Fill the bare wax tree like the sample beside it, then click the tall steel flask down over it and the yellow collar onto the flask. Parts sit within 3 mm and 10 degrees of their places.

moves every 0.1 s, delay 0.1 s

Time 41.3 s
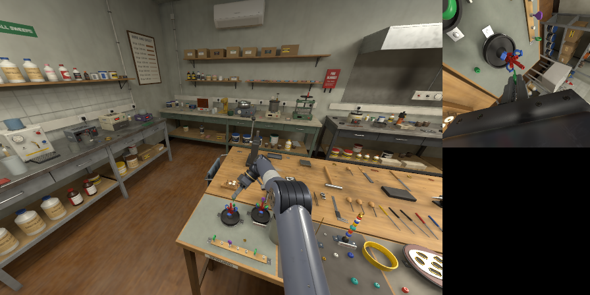C527 R516646392437573472471445421006e547580325

R496508498498499501500
hold
hold
R501499499
hold
R500500498501501501500
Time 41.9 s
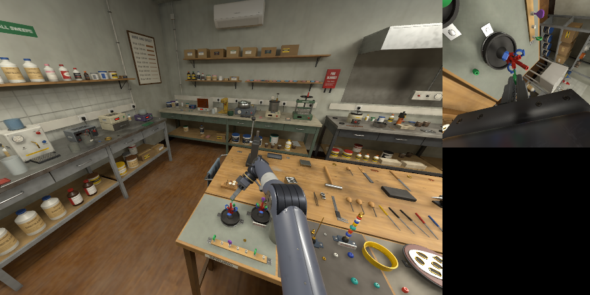C527 R515649392437571469473443423006e546585328

R499501496
R499502495
R499504496
R500505496
R500504496
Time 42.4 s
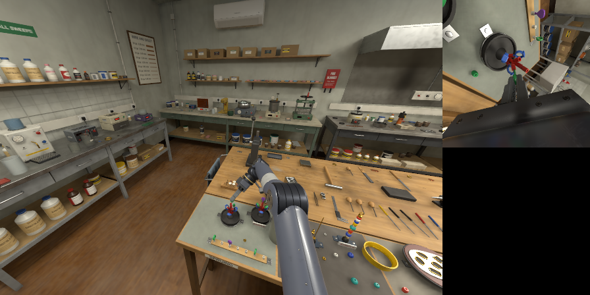C527 R514650390436571471473443422006e546583327

R499504495
R499503496
hold
hold
R500501498500500500510
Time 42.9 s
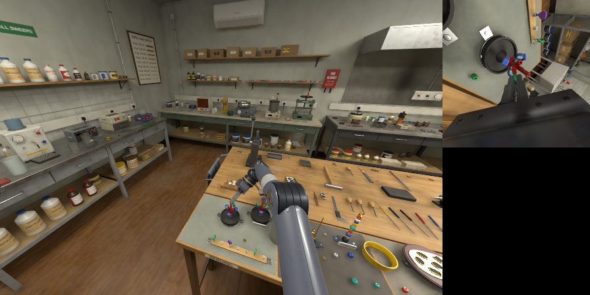C527 R514652389436571471473443422006e546582327

R500501498500500500506
hold
hold
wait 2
R507491503
R514483505500500500521
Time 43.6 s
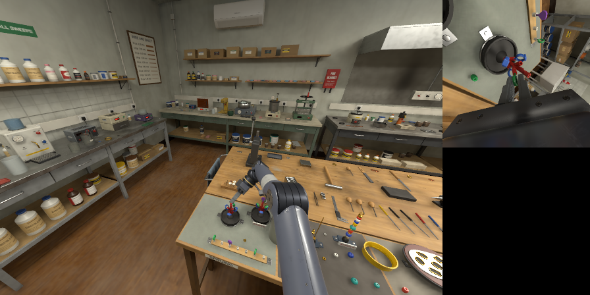C527 R514653389436571471473443422012e546582327

R515481502502500498500
R509482495503501496500
R500485482505501494500
R490490470507501492500
R483495462508502489500
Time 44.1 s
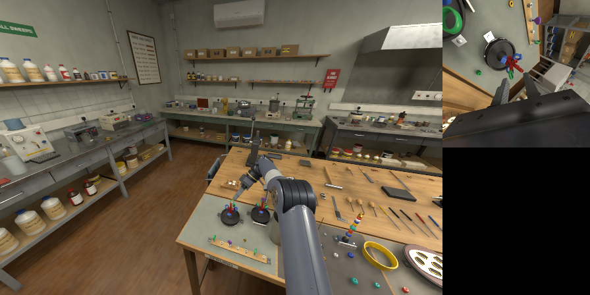C527 R518644387439575474469448420033e547574322

R480500459509503488500
R478505459510502487500
R477509460510502486500
R476514462510503487500
R477518465510503487500
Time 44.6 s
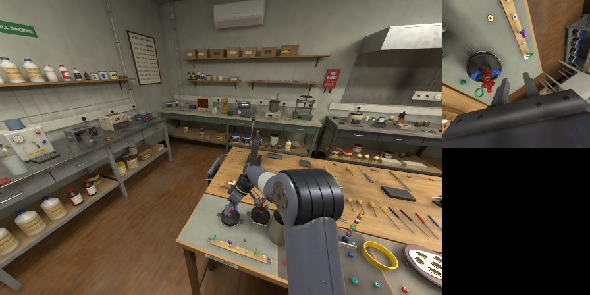C527 R506646367458590491456471415033e537551299

R478524470509502487500
R479529475509502488500
R484530485507502491500
R491525494505501494500
R496515498
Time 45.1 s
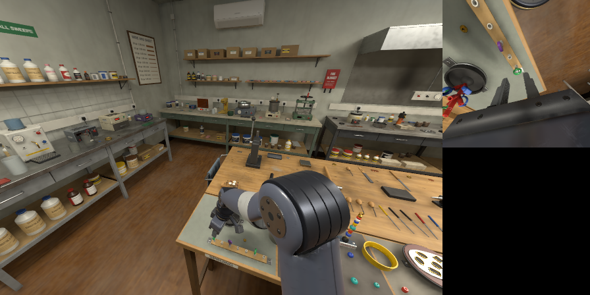C527 R494660353480597509448497415033e527546289

hold
hold
hold
R501503501
R500508502
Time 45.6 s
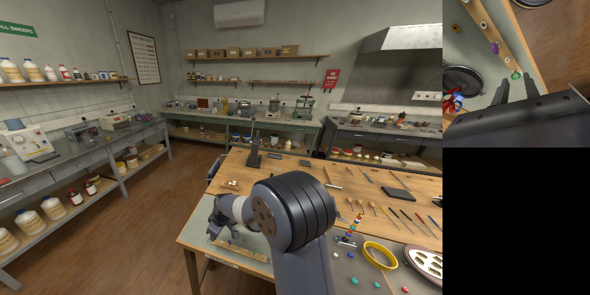C527 R493664352482598511448500415033e525547290

R499511501
R499510500
R500507500
R500503500
R500501500
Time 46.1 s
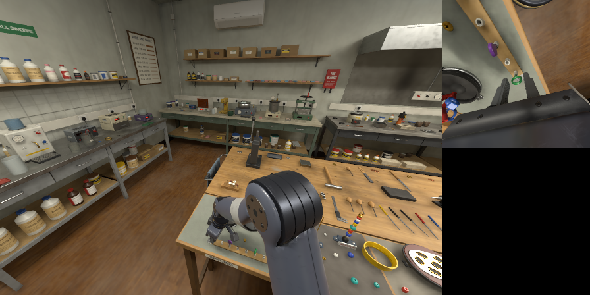C527 R492669353482598510448500415033e524549293

hold
hold
R501499499501500500487
hold
hold
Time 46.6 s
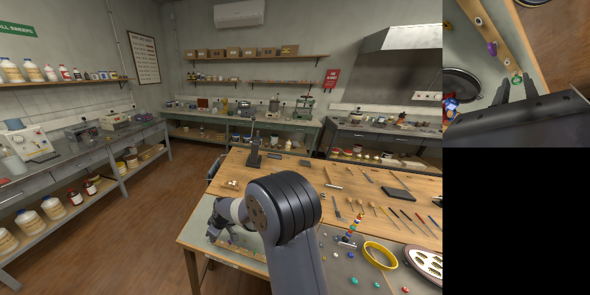C527 R492669353482598511448500415026e523549294

hold
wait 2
R501490499
R501480500500500499500
R502477504499496496500
R503479508498492493500
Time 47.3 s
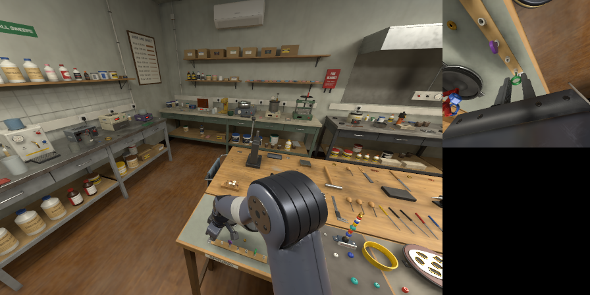C527 R492665354483598511448501415023e524548291

R504482513499489491500
R506484517499487490500
R507486518499487489500
R507487518499487488500
R507489518499487489500
